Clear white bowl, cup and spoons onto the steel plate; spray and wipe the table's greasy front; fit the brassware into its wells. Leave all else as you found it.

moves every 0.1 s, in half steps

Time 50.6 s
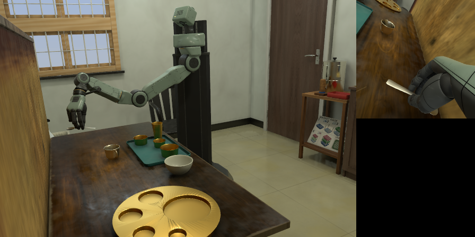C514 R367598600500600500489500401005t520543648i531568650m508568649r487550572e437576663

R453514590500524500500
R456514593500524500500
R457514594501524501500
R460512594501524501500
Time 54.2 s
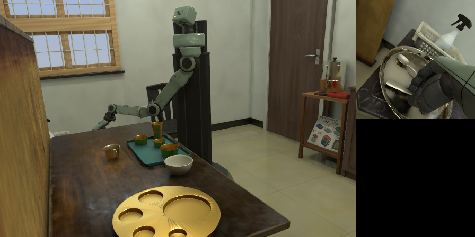C514 R348667735500600500405500469006t520543648i531568650m508568649r487550572e456607721

hold
hold
Rt500502500i500499500m500499500
Rt501500500i500499500m500499500
Rt500499500i500501500m500501500
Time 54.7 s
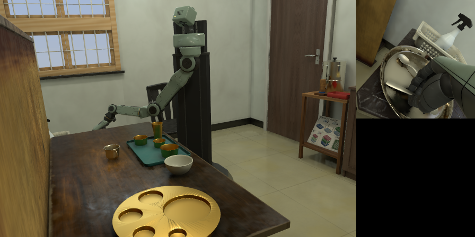C514 R348668734500600500405500469006t520543649i531568650m509568650r487550572e457607721

hold
Rt500499500i500502500m500502500
Rt500498500m500502500
Rt500494500i500505500m500505500
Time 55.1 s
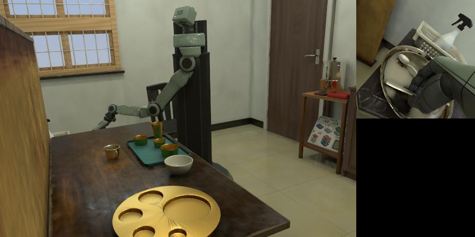C514 R348668734500600500405500469009t520541649i531570650m509570649r487550572e457607721

Rt500491500i500508500m500507500r500499504
Rt500491500r500499506
Rt500493500r500499506
Rt500495500r500499504
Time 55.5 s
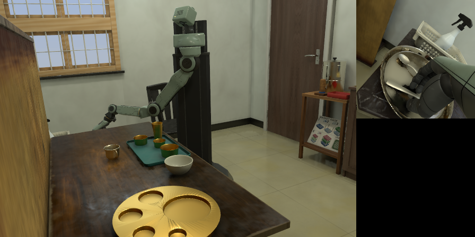C514 R348668734500600500405500469026t520532648i531577650m509577649r487549577e457607721

Rt500498500
R500494500t500502500
R500484500t500504500r500500501
R500468500t500505499i500498499m500499499
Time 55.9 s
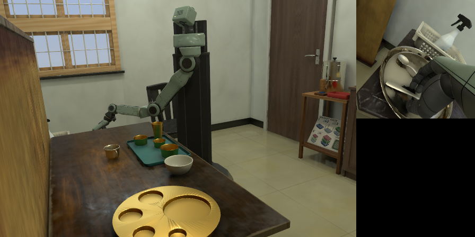C514 R348666734500600500405500469026t520532648i531577650m509577650r487548579e457607721

R500450500t500501500i500500499m500501500
R500442500t500501500i500501500
R500442500
R500450500
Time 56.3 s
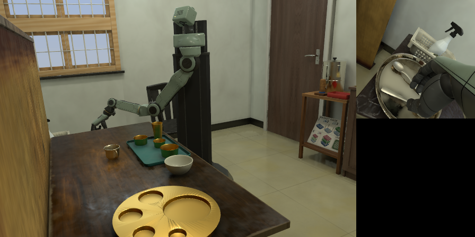C514 R348654734499600500405499469025t520534648i531578650m509578649r487548580e456607721

R499462501
R500478500
R500492500
hold
